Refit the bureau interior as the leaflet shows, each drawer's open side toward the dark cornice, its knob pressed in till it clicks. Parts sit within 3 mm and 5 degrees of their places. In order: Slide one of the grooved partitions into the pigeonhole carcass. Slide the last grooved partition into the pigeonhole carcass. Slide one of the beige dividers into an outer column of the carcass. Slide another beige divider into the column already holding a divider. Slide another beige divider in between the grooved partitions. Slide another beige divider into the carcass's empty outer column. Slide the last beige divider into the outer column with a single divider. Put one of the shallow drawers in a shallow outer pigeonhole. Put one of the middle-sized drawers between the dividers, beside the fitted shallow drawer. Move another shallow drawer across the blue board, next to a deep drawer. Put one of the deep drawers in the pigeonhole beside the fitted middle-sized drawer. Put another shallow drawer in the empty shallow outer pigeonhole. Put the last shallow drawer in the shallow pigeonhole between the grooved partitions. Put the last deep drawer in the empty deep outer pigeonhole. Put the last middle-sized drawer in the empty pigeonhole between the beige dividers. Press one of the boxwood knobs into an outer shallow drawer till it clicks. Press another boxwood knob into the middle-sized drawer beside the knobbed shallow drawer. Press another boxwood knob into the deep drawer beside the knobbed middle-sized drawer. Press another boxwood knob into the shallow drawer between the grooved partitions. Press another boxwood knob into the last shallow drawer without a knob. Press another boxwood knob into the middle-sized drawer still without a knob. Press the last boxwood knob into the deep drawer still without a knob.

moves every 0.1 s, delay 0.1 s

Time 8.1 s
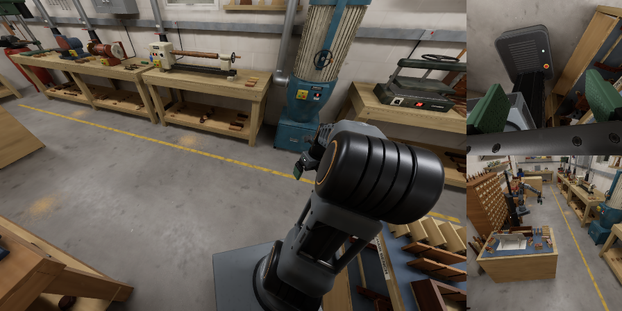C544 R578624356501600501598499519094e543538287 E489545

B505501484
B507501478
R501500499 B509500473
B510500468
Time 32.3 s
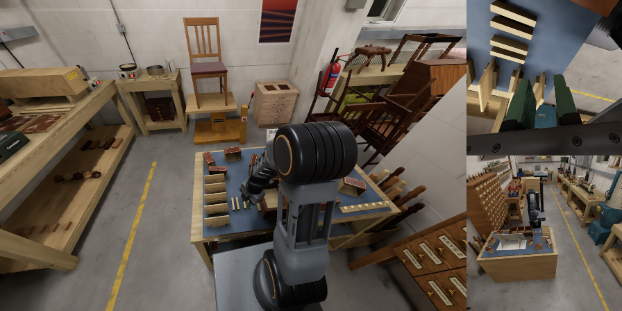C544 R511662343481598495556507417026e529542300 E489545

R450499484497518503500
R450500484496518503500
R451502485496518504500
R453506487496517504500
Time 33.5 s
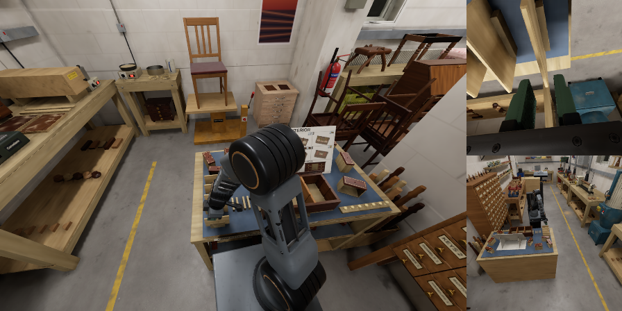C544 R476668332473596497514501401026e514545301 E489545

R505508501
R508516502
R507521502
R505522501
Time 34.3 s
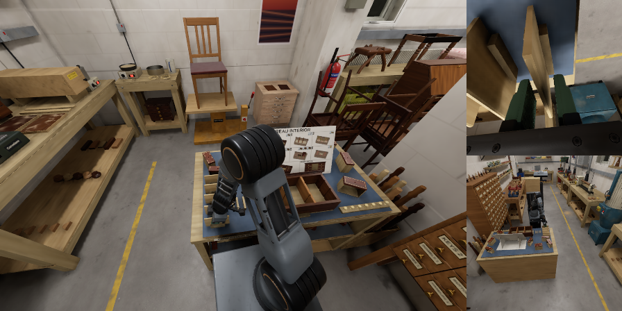C544 R479679333473596497514500401026e510551310 E489545

hold
R500499500500500501474
hold
R500500500500500500500
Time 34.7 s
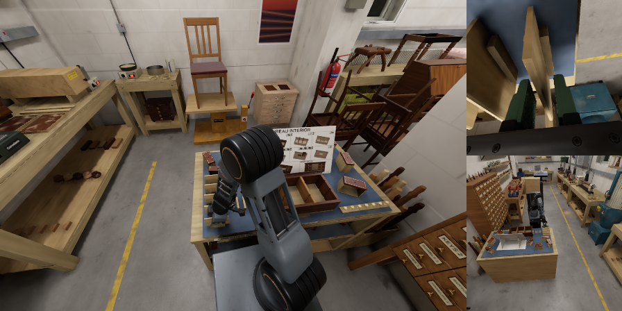C544 R479680333472596497514501401026e510552311 E489545

hold
hold
hold
hold
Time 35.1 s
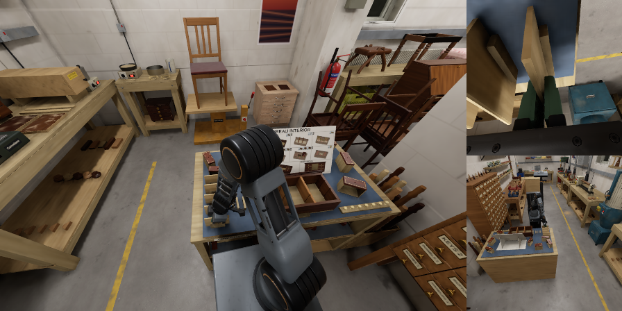C544 R479680333472596497514501401006e509552311 E489545

hold
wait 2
R500485500
R502469500
R512461503
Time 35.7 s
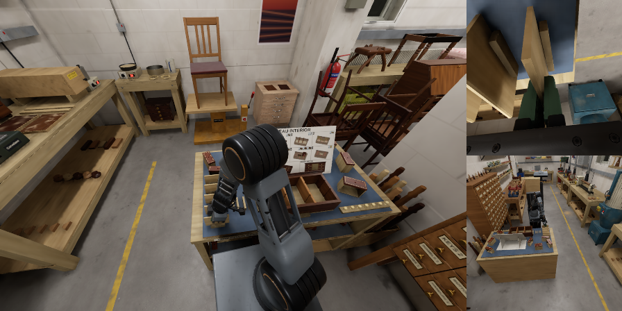C544 R479675333472596497514501401005e511550308 E489545

R523461508
R534467514
R543475516
R547482517
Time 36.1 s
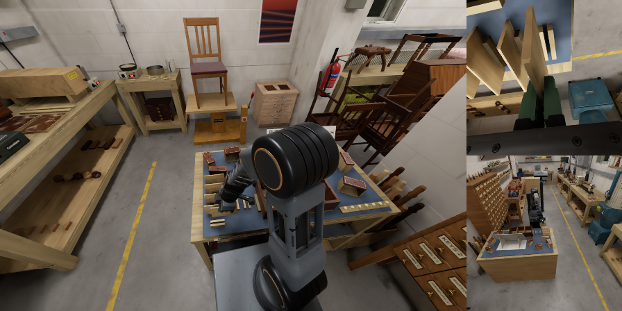C544 R490659338472596497514501401005e523541297 E489545

R548487518
R548490518
R549491519
R550492519
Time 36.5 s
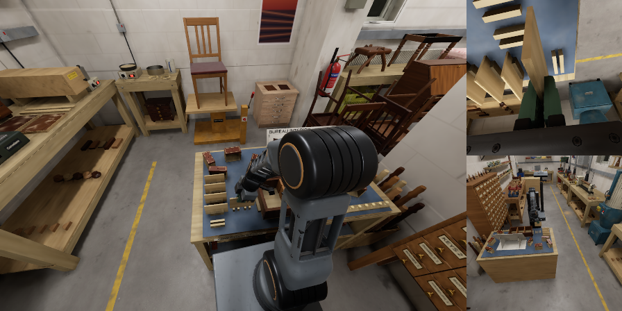C544 R514653346472596497514501401005e534539294 E489545

R550493519
R549494519
R549494519
R547496518
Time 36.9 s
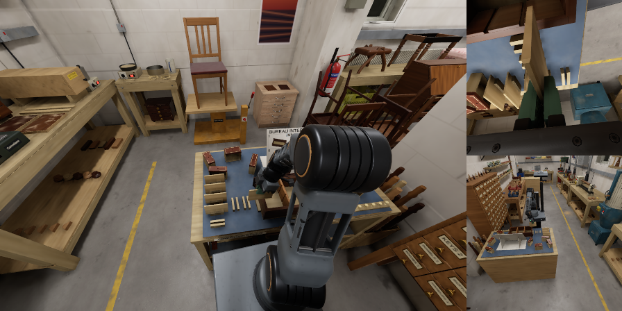C544 R536650354472596497514501401005e540541297 E489545

R543501517
R533509513
R522514509
R510511504
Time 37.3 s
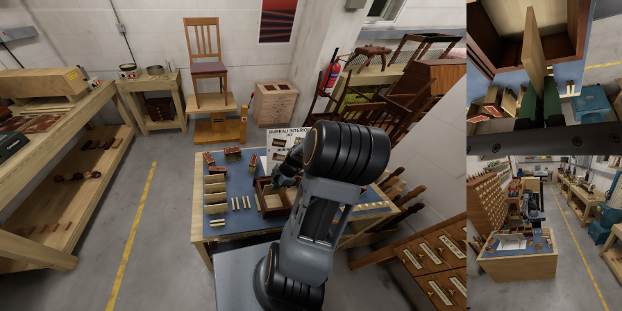C544 R549652359472596496514500401005e545543302 E489545

R503504501
hold
hold
R500505501
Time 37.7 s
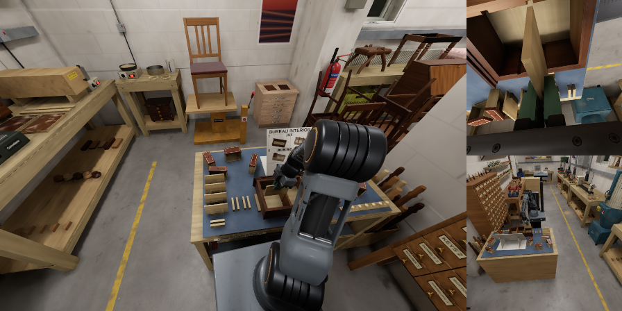C544 R551654360473596497514501401005e547544305 E489545

R500510501
R500511501
R500510500
R500506500
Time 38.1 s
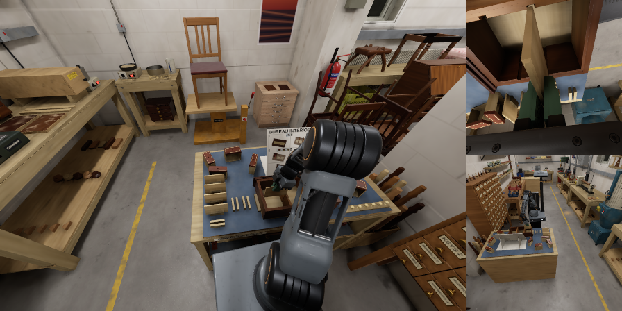C544 R551658360473596497514500401005e547546307 E489545

hold
hold
hold
R500513500
R500527500
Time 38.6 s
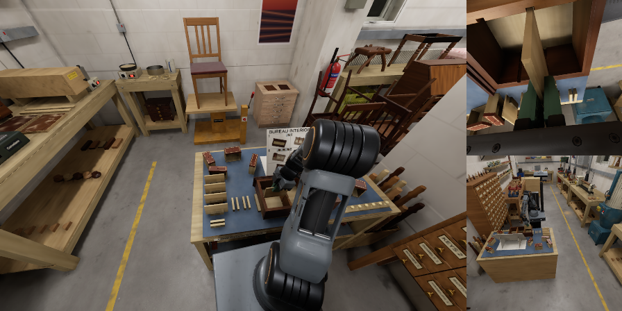C544 R551659360473596497514500401005e548546308 E489545

R500534500
R500534500
R500528500
R500520500
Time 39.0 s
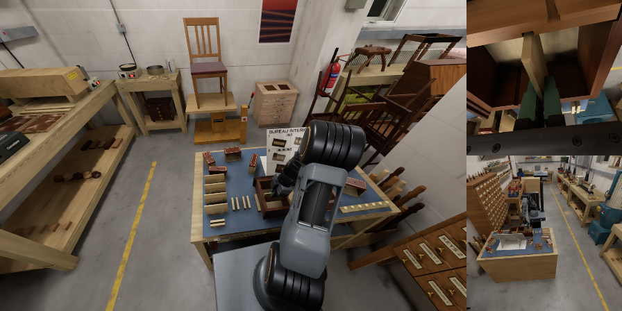C544 R551674360473596496514500401005e551554319 E489545

R500509500
R500502500500500500514
R500500500500500500510
hold
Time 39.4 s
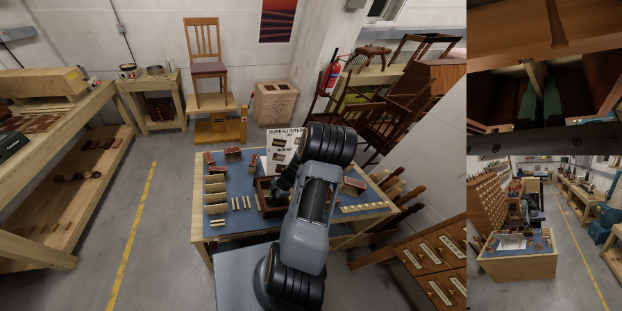C544 R551678360473596497514500401005e552556321 E489545

hold
hold
hold
hold
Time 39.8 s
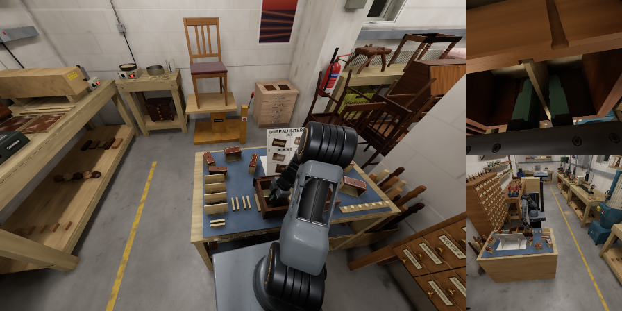C544 R551678360473596497514500401015e552556321 E489545

hold
R500485500
R497472500500500500511
R484469497
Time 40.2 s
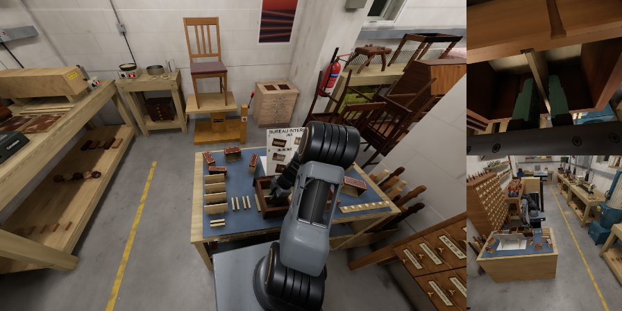C544 R551673360473596497514501401015e551554319 E489545

R468474495
R457483493
R452492492500500500500
R450497492
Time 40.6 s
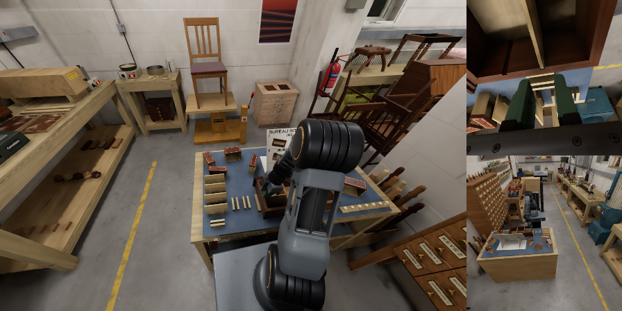C544 R533663357473596497514501401026e541546310 E489545

R449498492
R449498492
R450498492
R450498493
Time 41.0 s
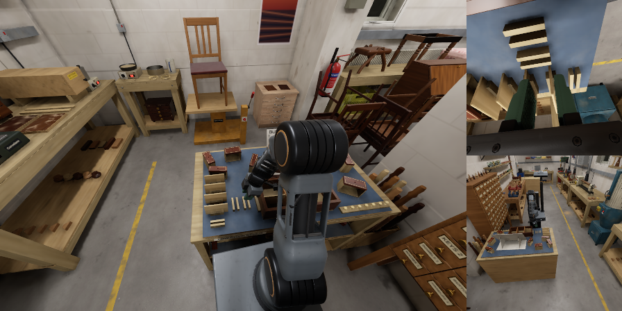C544 R514663354473596497514501401026e533545308 E489545

R449499493
R449499493
R450499493
R452502493
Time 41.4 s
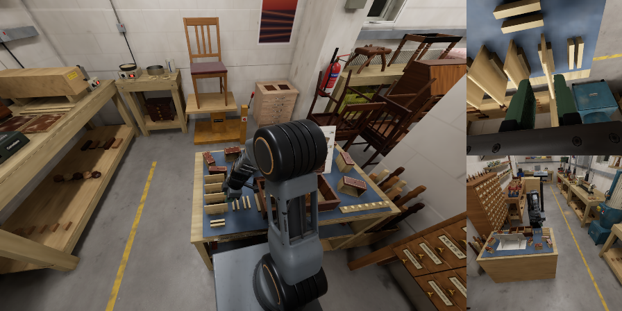C544 R489662350473596497514501401026e522545305 E489545

R455507494
R466512496
R479515497
R491511499
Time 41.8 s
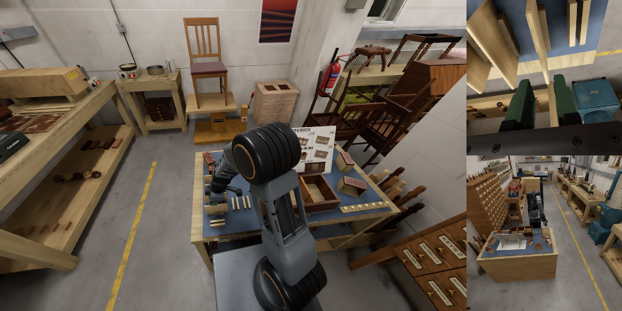C544 R474666348473596497514501401026e514549308 E489545

hold
hold
R500500500
R501502500
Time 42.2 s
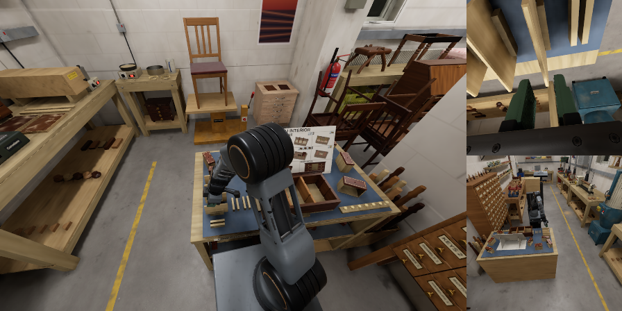C544 R474667348473596497514501401026e513549309 E489545

R505508501
R510516502
R509521501
R504522500
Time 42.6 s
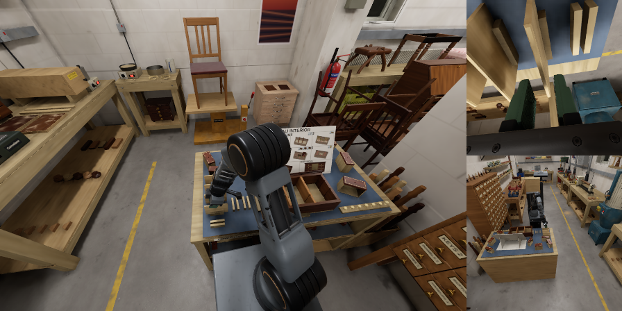C544 R476672349472596497514501401026e513551311 E489545

R501518500
R501513500
R501506500
hold
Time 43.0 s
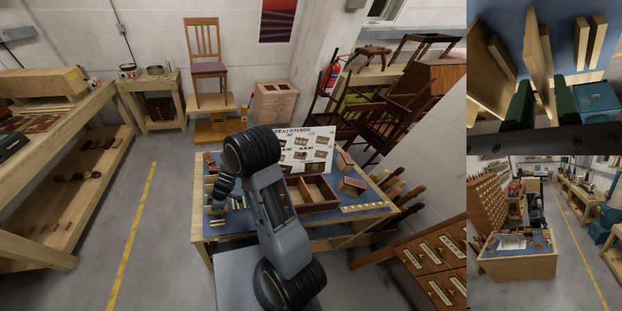C544 R477680348473596497514501401026e510556317 E489545

hold
R500500500500500500474
hold
hold
hold
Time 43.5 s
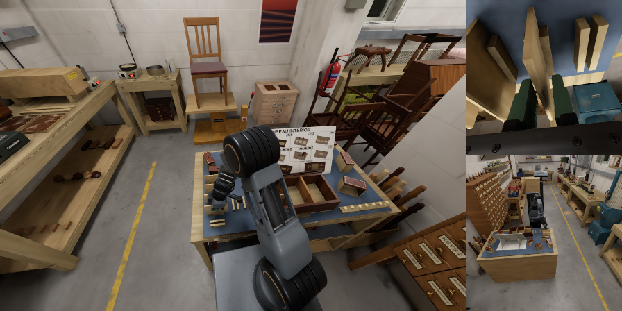C544 R477680348473596497514501401017e510556317 E489545

hold
hold
hold
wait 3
R500485500
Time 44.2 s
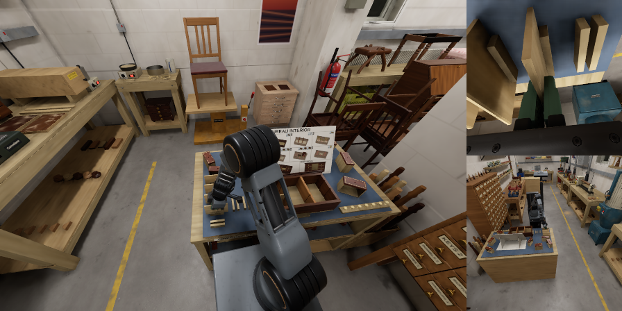C544 R477680348473596497514501401005e510556317 E489545

R502470501
R512461503
R523460507
R534467512
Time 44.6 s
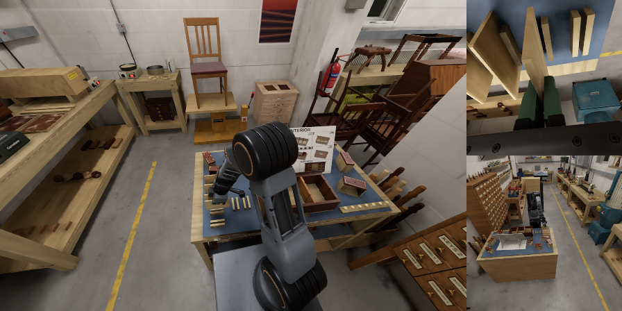C544 R480666350472596497514501401005e515549310 E489545

R542475515
R546482516
R548486516
R549490517
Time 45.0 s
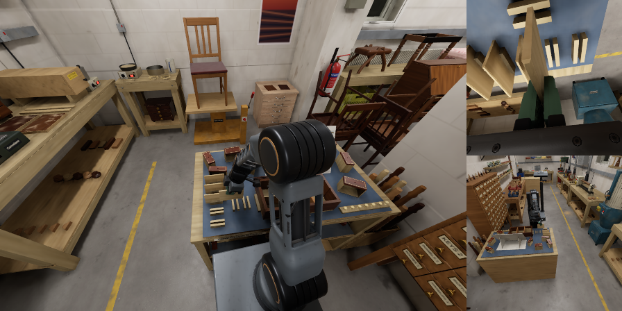C544 R501655357472596497514501401005e528543304 E489545

R550491517
R550492517
R550493518
R550493518
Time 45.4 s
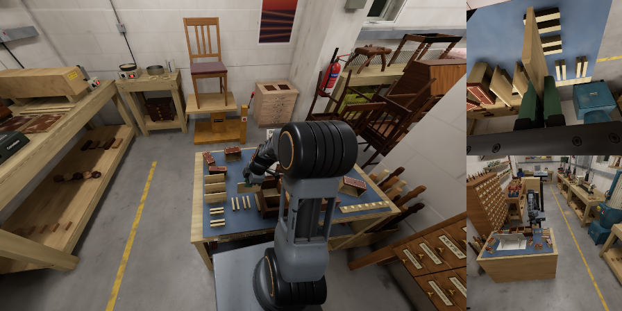C544 R520652363472596497514501401005e534543304 E489545

R549494517
R547497516
R543501516
R533509512
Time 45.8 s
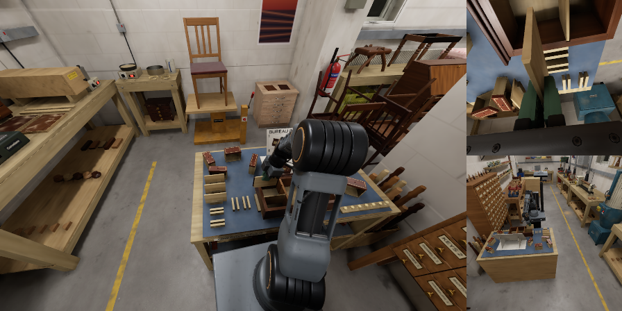C544 R541650370472596497514501401005e542545308 E489545

R522514507
R510510504
R503504502
R500501500
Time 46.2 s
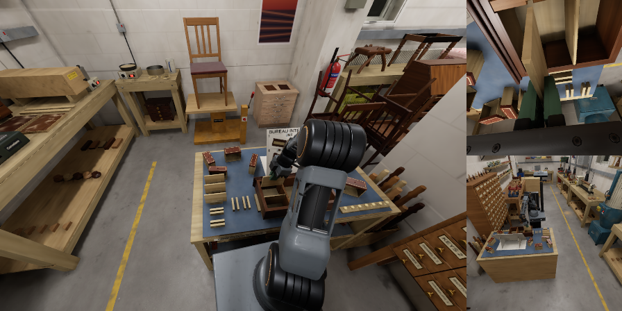C544 R549654373473596497514501401005e547549313 E489545

hold
hold
R500505500
R500510500
R500511500
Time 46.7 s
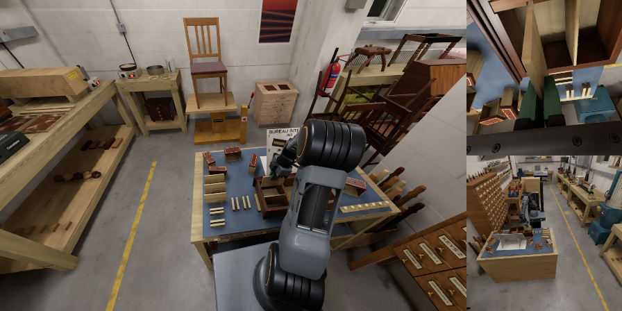C544 R549655373473596497514501401005e547549314 E489545

R500509500
R500506500
hold
hold
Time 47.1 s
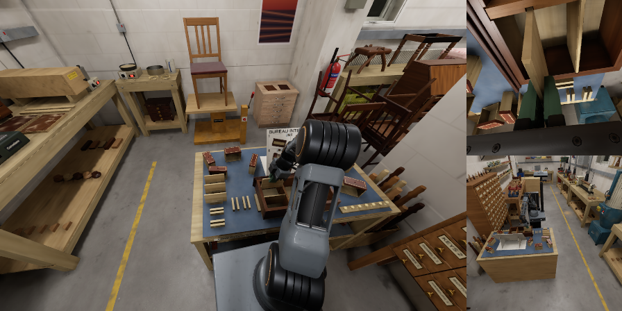C544 R549659373473596497514501401005e548551316 E489545

hold
R500513500
R500527500
R500535500
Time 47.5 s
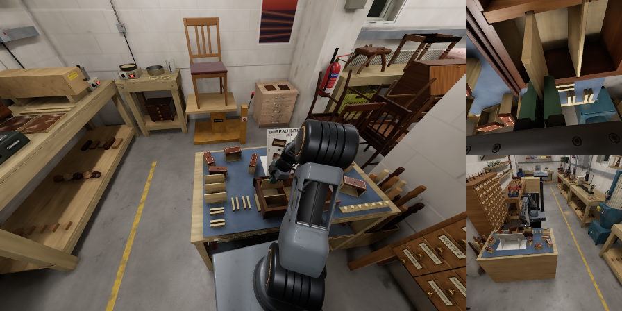C544 R549663373473596497514501401005e548552317 E489545

R500534500
R500528500
R500520500
R500510500
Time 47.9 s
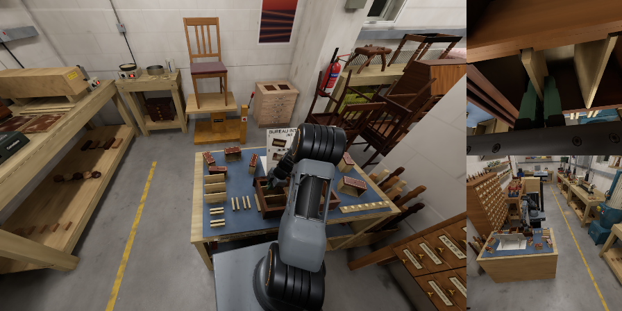C544 R549676373473596497514500401005e550559325 E489545

R500503500500501500515
R500500500500500500510
hold
hold
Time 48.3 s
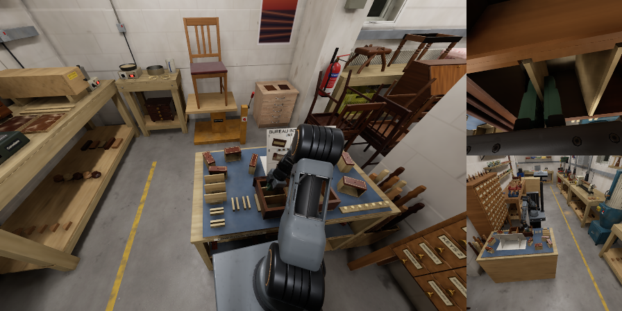C544 R549678373473596497514500401009e550560327 E489545

hold
hold
hold
hold
R500485500
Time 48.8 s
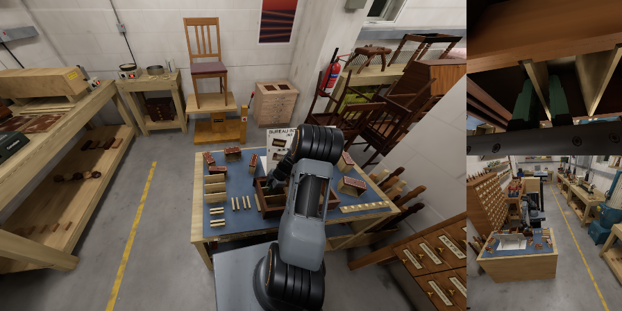C544 R549678373473596497514500401015e550560327 E489545

R497472500500500500511
R484469497
R468474495
R456483494
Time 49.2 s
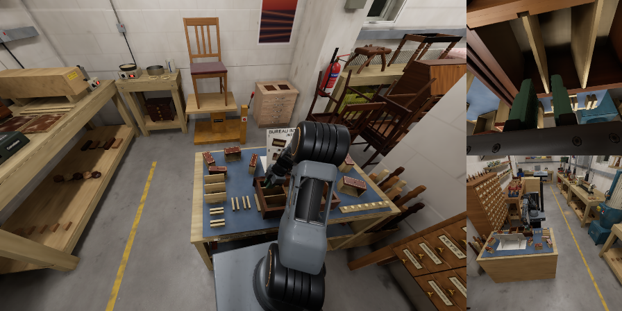C544 R544667373473596497514501401025e547555321 E489545

R451491494
R450496494
R450498494
R449499493
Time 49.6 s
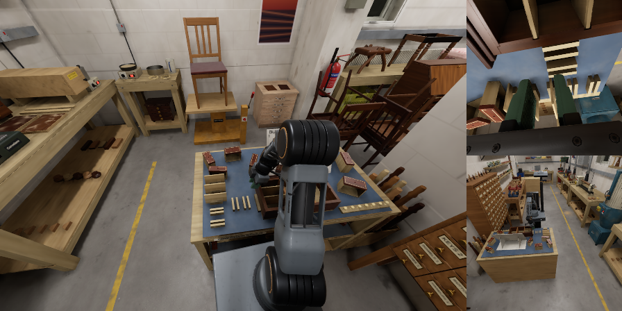C544 R520663370473596497514501401026e535550316 E489545

R449499493
R450498494
R450498494
R449499494
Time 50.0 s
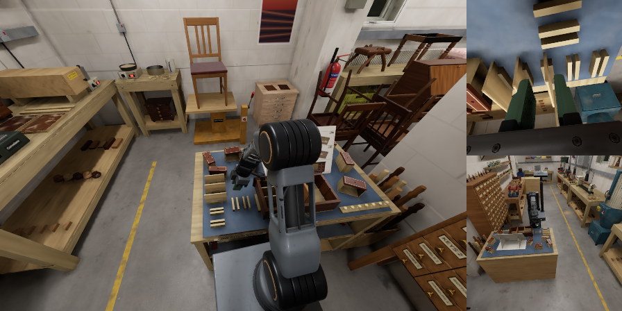C544 R501662367473596497514500401026e528549315 E489545

R450500494
R452502495
R456506495
R466512496
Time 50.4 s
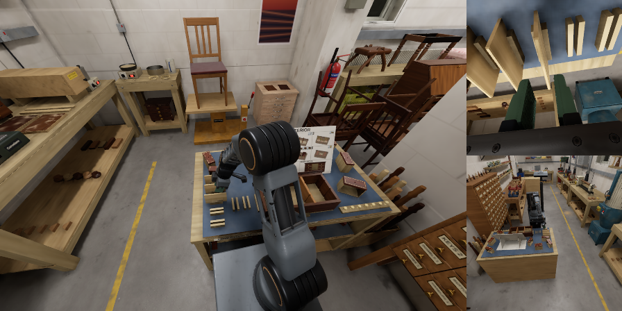C544 R480663364473596497514500401026e518551314 E489545

R479516498
R491511500
R497504500
hold
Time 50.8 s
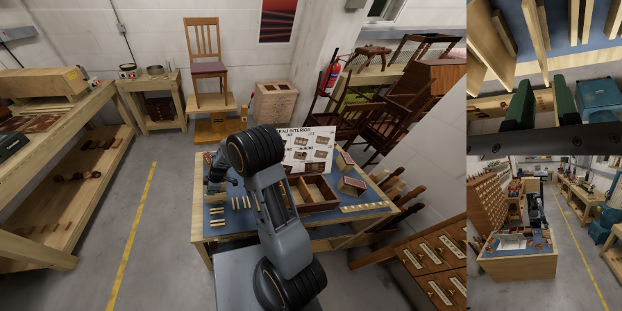C544 R472668363473596497514501401026e512555316 E489545

hold
R506508502
R511516502
R509521502
